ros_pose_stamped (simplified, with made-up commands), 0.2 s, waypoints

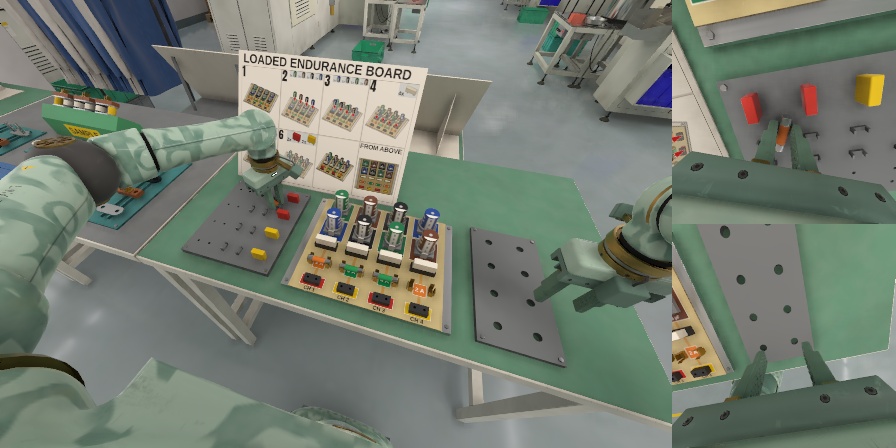R 418 -284 103, 0 0 -100, 0 -100 0, 49. L 558 322 20, 0 0 -100, -92 39 0, 19. Base. Head 17 50. Camera 146 23 495, 62 19 -76, 29 -96 0
right_pose: {position: {x: 0.4180, y: -0.2840, z: 0.1030}, orientation: {x: 1.000, y: -0.002, z: 0.001, w: 0.002}}
right_gripper: {position: 0.0490}
left_pose: {position: {x: 0.5579, y: 0.3217, z: 0.0198}, orientation: {x: -0.554, y: 0.832, z: -0.001, w: 0.001}}
left_gripper: {position: 0.0186}
base: {forward: 0.0000, left: 0.0000, turn_left: 0.000}
head: {pan: 0.299, tilt: 0.867}

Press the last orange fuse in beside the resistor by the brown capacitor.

right_pose: {position: {x: 0.4181, y: -0.2842, z: 0.1029}, orientation: {x: 1.000, y: -0.002, z: 0.001, w: 0.002}}
left_pose: {position: {x: 0.5601, y: 0.3264, z: 0.0192}, orientation: {x: -0.554, y: 0.832, z: -0.001, w: 0.001}}
base: {forward: 0.0000, left: -0.0002, turn_left: 0.000}
